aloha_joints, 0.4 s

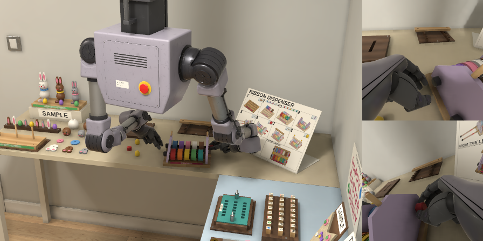R joints 24 3 49 75 -66 -23, 514 -61 846, -30 85 -43, 95 31 -5, 15, tips 14 41 123, 23 71 125, 5 72 125, -12 43 56, -28 40 51. L joints -13 -3 104 18 -55 26, 417 176 848, 5 -59 -81, -93 -31 17, 20, tips 15 -29 124, 22 -65 126, 5 -64 125, -11 -40 66, -27 -38 59. Torso joints 578. Base. Camera -1328 -777 1849, 83 40 -40, 43 -90 0
[-0.218, -0.045, 1.818, 0.316, -0.956, 0.460, 0.21, 0.015, -0.029, 0.124, 0.022, -0.065, 0.126, 0.005, -0.064, 0.125, -0.011, -0.040, 0.066, -0.027, -0.038, 0.059, 0.417, 0.044, 0.858, 1.314, -1.160, -0.404, 0.16, 0.014, 0.041, 0.123, 0.023, 0.071, 0.125, 0.005, 0.072, 0.125, -0.012, 0.043, 0.056, -0.028, 0.040, 0.051, 0.578, 0.000, 0.000, 0.000]

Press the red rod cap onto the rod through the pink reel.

[-0.218, -0.045, 1.818, 0.316, -0.956, 0.460, 0.21, 0.015, -0.029, 0.124, 0.022, -0.065, 0.126, 0.005, -0.063, 0.125, -0.012, -0.041, 0.065, -0.027, -0.037, 0.059, 0.417, 0.035, 0.861, 1.304, -1.163, -0.402, 0.17, 0.014, 0.040, 0.124, 0.023, 0.072, 0.125, 0.005, 0.073, 0.125, -0.012, 0.042, 0.056, -0.027, 0.039, 0.051, 0.578, 0.000, 0.000, 0.000]
